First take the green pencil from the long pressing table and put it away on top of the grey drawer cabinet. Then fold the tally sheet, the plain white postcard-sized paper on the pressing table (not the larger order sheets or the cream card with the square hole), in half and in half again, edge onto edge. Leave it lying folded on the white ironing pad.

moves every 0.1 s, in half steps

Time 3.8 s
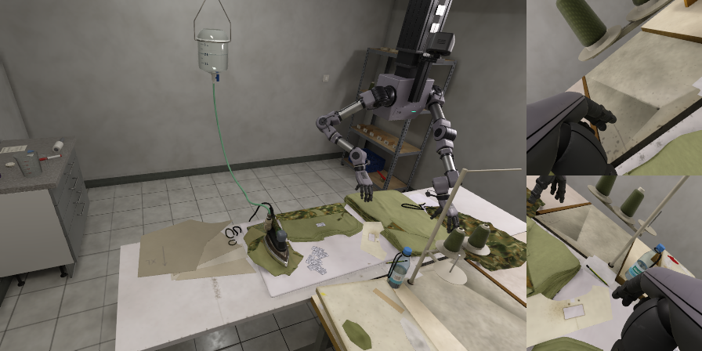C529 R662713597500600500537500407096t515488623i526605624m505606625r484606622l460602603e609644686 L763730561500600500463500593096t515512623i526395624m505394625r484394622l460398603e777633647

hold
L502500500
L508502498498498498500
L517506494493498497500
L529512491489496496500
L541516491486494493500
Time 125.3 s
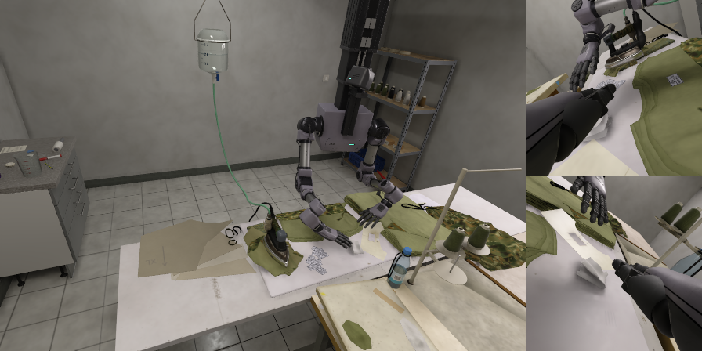C529 R608755534517598498598482492030t556604575i530643597m505653602r480645597l456622585e578713613 L673752583478598500576517562029t556396574i530357597m505347602r480355597l456377585e690723673

hold
R510510508500498500500 L491528477
R518518518500494502500 L479554453
R524524523500492502500 L470566441
R524524523498492500500 L472564447
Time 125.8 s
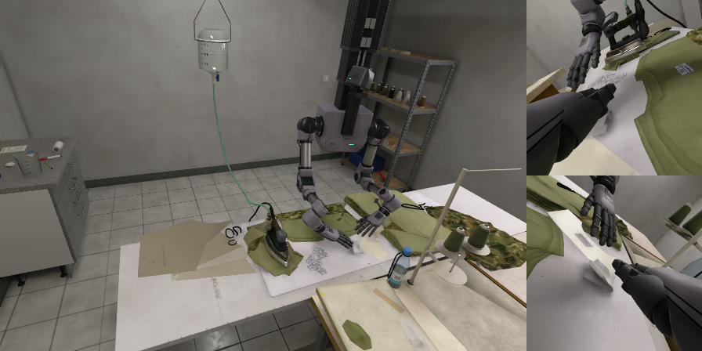C529 R612759537517599499599483496030t556604575i530643597m505653602r480645597l456622585e581714615 L669762574478597501576517562029t556396574i530357597m505347602r480355597l456377585e684723666

R524526525498492500500 L481562463
R524524525498490500500 L492558481
R524524523500490500500 L501550494
R524524525500492500500 L501546496
R524524525500492502500 L500542498
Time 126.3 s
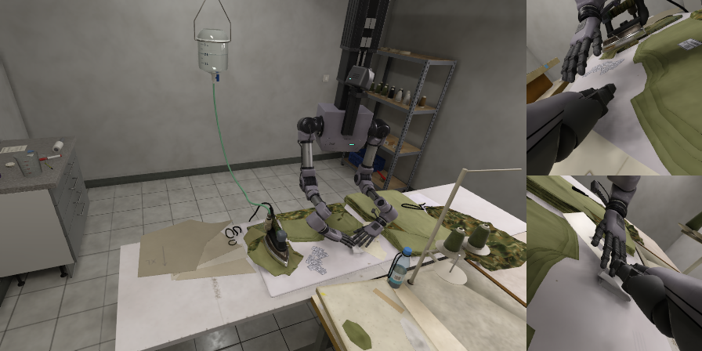C529 R618765544516599499599484504030t556604575i530643597m505653602r480645597l456622585e586715619 L668776570478598500576517562029t556396574i530357597m505347602r480355597l456377585e682723660

R521526522498492502500 L500536500
R516532515 L500522502
R506538507
R500538502 Lm500503504r500503504
R500534502 Lm500504505r500504504
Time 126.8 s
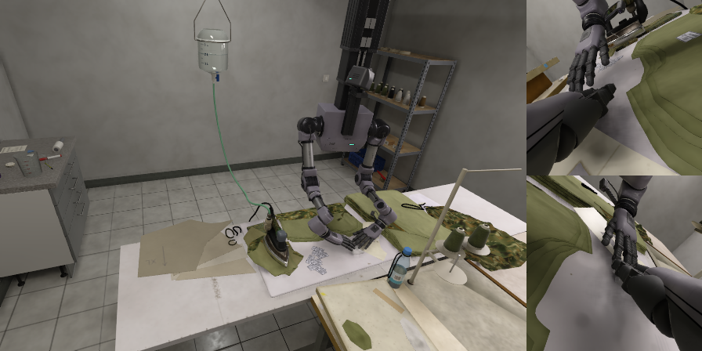C529 R621774546516599499599484507030t556604575i530643597m505653602r480645597l456622585e589716620 L668779570477597498576519562031t556396574i530357597m505344599r480353595l456377585e683723660

R500528502 L500506502m500504506r501504505
R498526500 Lm500505506r501505505
R498524498 Lm500505506r501505506
R500526500
R500528502r500500501 Lm500505506r501505506
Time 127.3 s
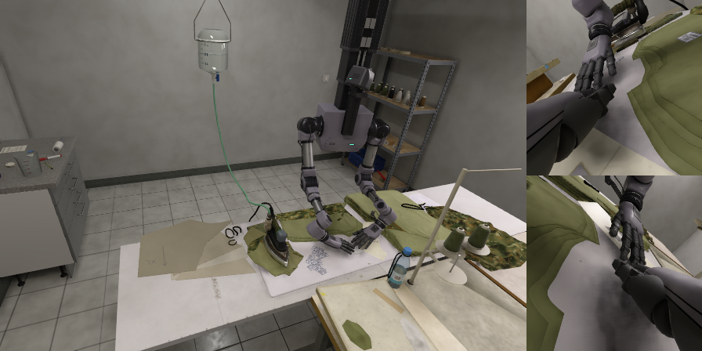C529 R621780546518598499598482508032t556604575i531645595m505657597r480646595l456622585e588715619 L667779569476597498576520562030t556396574i530357597m505345600r480354596l456377585e683723660

R500530502i500498502m500497504r500499502 Lm500505506
R501526504i500497504m500495507 Lm500506506r501505506
R503520503i499495506m500492510r501496505 Lr501505506
Ri499494508m500491511r501495506 Lm500506506
Ri499493509m500490512r501494507
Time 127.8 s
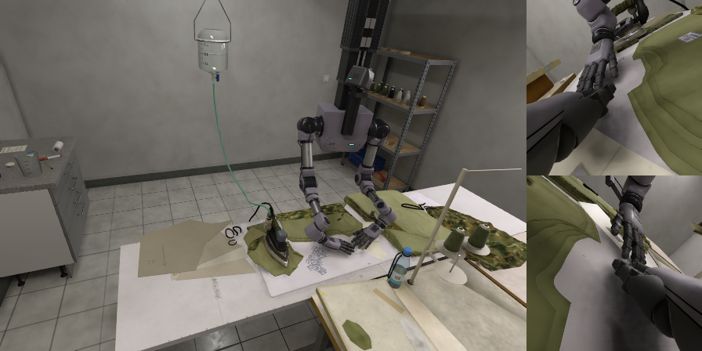C529 R621781546522598498597478508034t556604575i531647593m505658596r480647594l456622585e586715617 L667779569476597497576521562030t556396574i530357597m505346601r480355597l456377585e683723661

R501514504i499492509m500489513r501494507 Lr501506505
R501500504i499492509m500488513r501494507
R501484504i499491509m500487514r501493507 Lr501506506
R499472504i499493508 Lm500506507
R496468499500502510500m500491510
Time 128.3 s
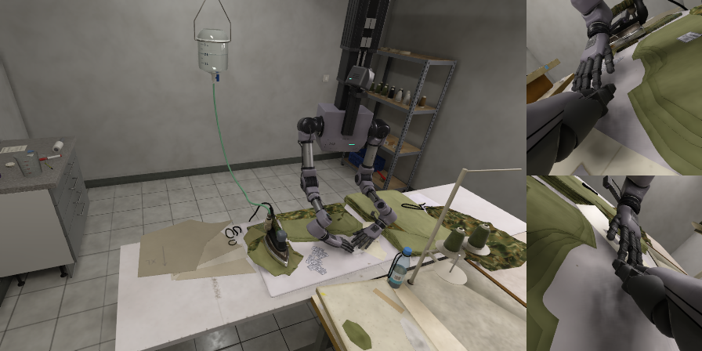C529 R621777546518598499598482508025t556604575i530638602m505649607r480640602l456622585e588716619 L667779569476597497576520561030t556396574i530357597m505346601r480355597l456377585e683723660

R496474480493508506500i500502499m500494506r500502499
R498488462484514502500i501504495m500498502r500503497
R498506462483514498500i501505495m500504495r500504496
R498518472487510499500m500507493
R499528486494504499500m500508492 Lm500507507
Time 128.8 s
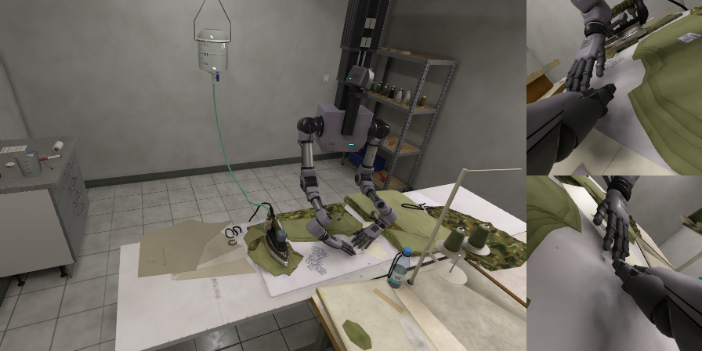C529 R620777538517598487599483500028t556604575i530643597m505650605r480644598l456622585e587715619 L667779569476597497576521561030t556396574i530357597m505346602r480355597l456377585e683723660

R501532496i500501499
R500534500498500500500i500501498 Lr501505507
R501532504i500501498
R503510505
R506488507i500498503m500495505 Lr501505505
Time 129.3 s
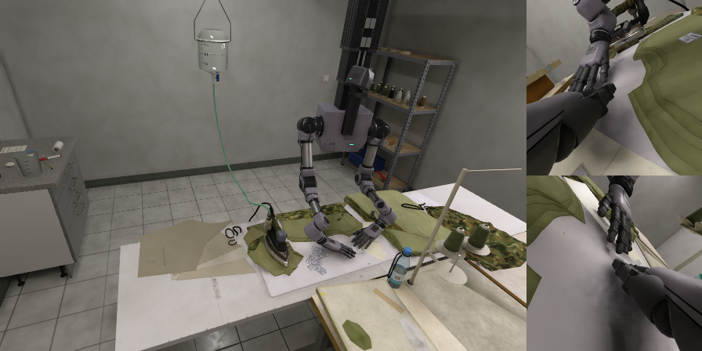C529 R620780538520597486598480501032t556604575i531645595m505656599r480644598l456622585e585715617 L667779569476597497576521562029t556396574i530357597m505347602r480356598l456377585e684723661

R510470506i500498502m500495506
R514466507501502506500i500499500m500496504 Lr501505505
R529482510501504504500i500500499m500499501 Lm500505506r501504504
R542502513500506502500i500501498m500501499 Lr501504503
R531522511 Lr500503502
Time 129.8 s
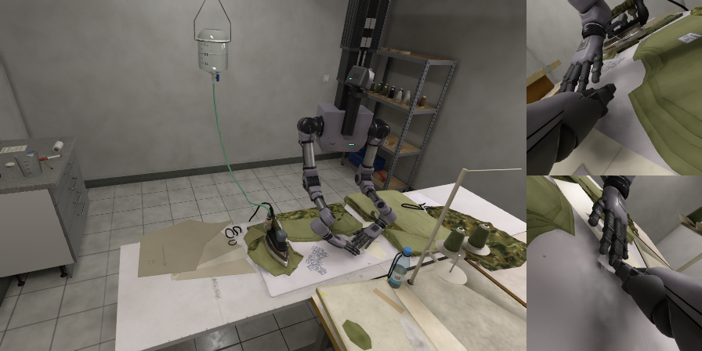C529 R627776540517598486598482498028t556604575i530641600m505653603r480644598l456622585e591716622 L667779569476597496576521561029t556396574i530357597m505347603r480356599l456377585e683723661

R511532504 Lm500505505r501505504
R500536500 Lm500505505r501505503
R498536502500502502500 Lr500501499
R501518504i500500499 Lm500504504r500502499
R503496505 Lr500501499
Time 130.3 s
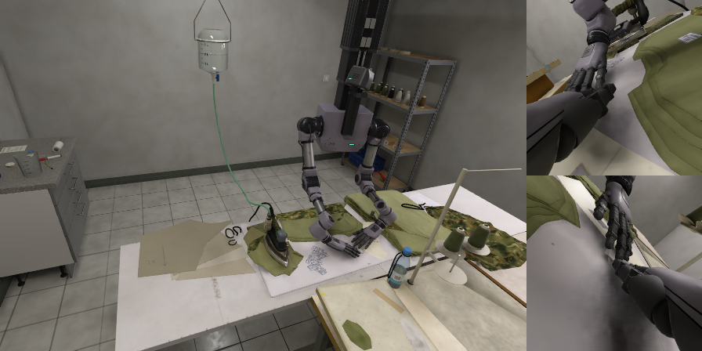C529 R627780539520597486598479498033t556604575i531646593m505656598r480644598l456622585e590715620 L667779569476597497576521562030t556396574i530357597m505346601r480356596l456377585e684723661

R503480503500502508500i500498502m500495506 Lm500505505
R500470502i500499500
R491462496501500506500i500501498 Lm500506507r500501502
R479456488505500503500i500501499m500501499 Lm500507508
R465452479509498502500i500502498 Lr500501503
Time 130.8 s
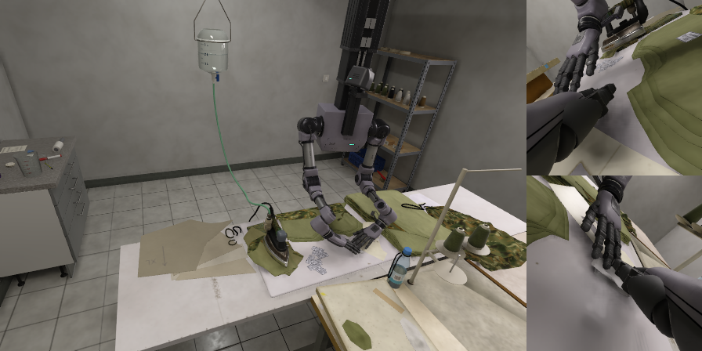C529 R625771538517598488598482497029t556604575i530642599m505652603r480644598l456622585e591716621 L668779569476597498576520562030t556396574i530357597m505345600r480355595l456377585e683723660

R458456477512498499500i500502497 Lm500508509r501503505
R469472482508498500500i500502497
R488490494 Lm500508509r501504505
Ri500501498 Lm500508508
Lr501504505
R498500500 L501508504
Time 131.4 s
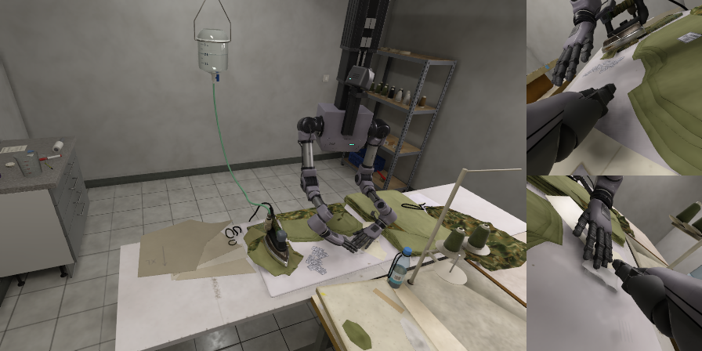C529 R620766536517598492598483497029t556604575i530641600m505653602r480644598l456622585e587714616 L667779569476597497576520562030t556396574i530357597m505346601r480355597l456377585e683723661

R494494499502502500500 L501498506m500508508
R485488499 L501488506
R483482498504502499500 L501480504
R481482498 L501474504r500501501
R483482496504502499500 L501466506m500501501r500498497
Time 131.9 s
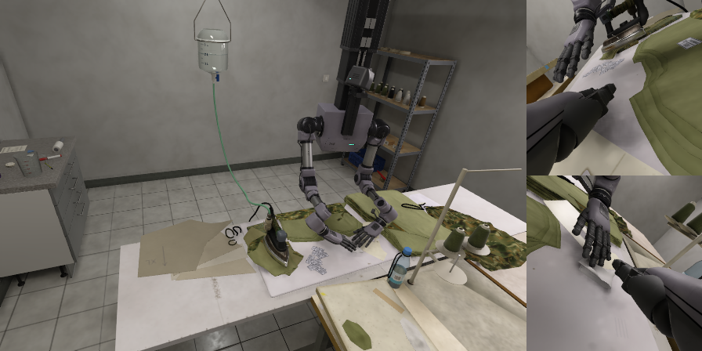C529 R617763535517598494598482496028t556604575i530641600m505653602r480644598l456622585e585714616 L668775570478597500576518562026t556396574i530357597m505353609r480359601l456377585e682723661

R483484496 L504460507m500495496r500497496
R483482496504502501500 L507454515m500494494
R481482496 L511448522m500495494
R483482496502502500500 L515444531
R483484498504502499500 L517442537
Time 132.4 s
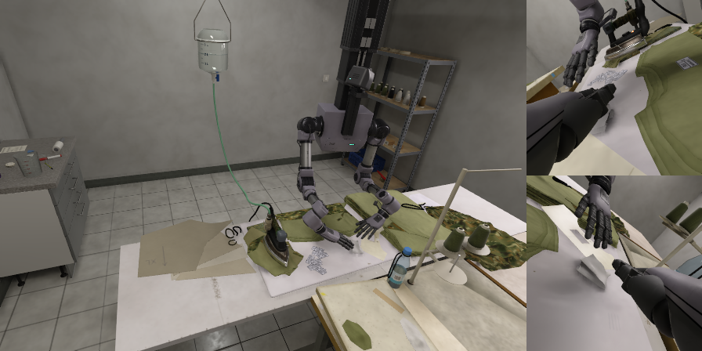C529 R612758534517598496598483493028t556604575i530641600m505653602r480644598l456622585e581714614 L670762574478598500576517562029t556396574i530357597m505348602r480356598l456377585e683723666

R483484498 L520442545
R483484496502502500500 L522448544
R489488496502502500500 L515466529
hold
hold
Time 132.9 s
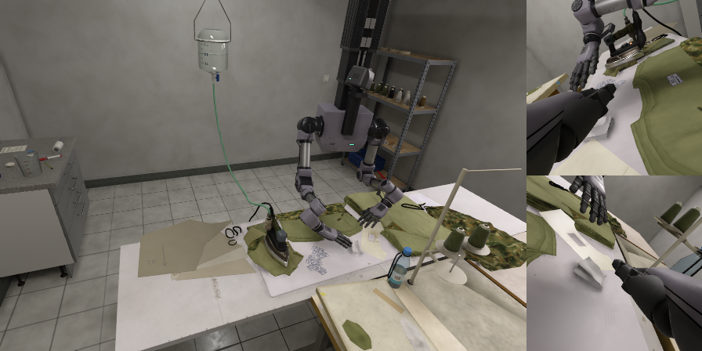C529 R609755534518598498598482492028t556604575i530641600m505653602r480644598l456622585e578713613 L674752583478598500576517562029t556396574i530357597m505347602r480356598l456377585e690723674

hold
hold
hold
hold
L500500500
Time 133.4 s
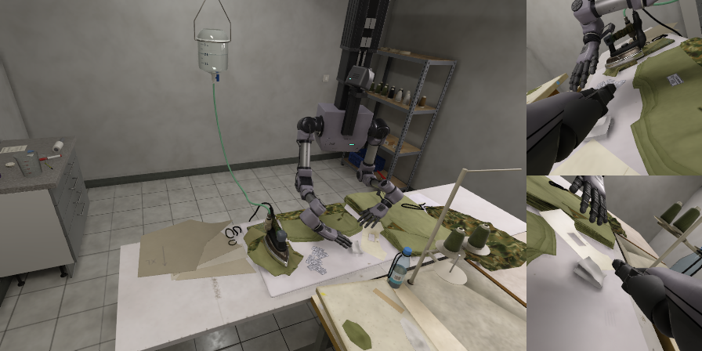C529 R609755534517598498598482492028t556604575i530641600m505653602r480644598l456622585e578713613 L674752583478598500576517562029t556396574i530357597m505347602r480356598l456377585e690723673

hold
hold
hold
hold
hold
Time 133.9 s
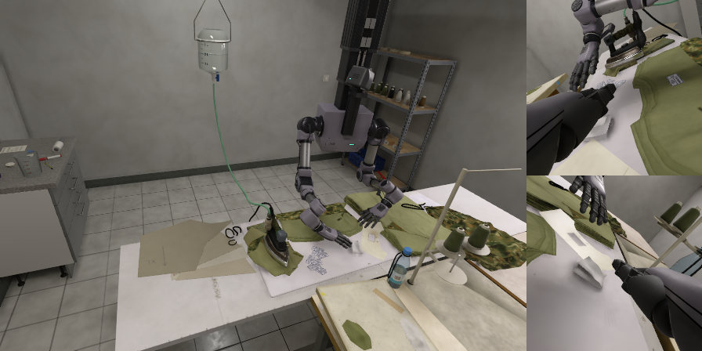C529 R609755534517598498598482492028t556604575i530641600m505653602r480644598l456622585e578713613 L674752583478598500576517562029t556396574i530357597m505347602r480356598l456377585e690723673

done
